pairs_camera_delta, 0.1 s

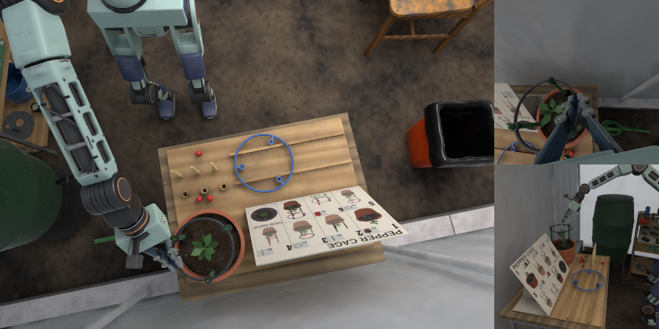R -179 237 786, 27 66 71, -89 44 -7, 6. Base. Camera 1097, 0 -17 -99

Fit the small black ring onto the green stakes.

position x=+0 y=+1 z=+6 grip=-6
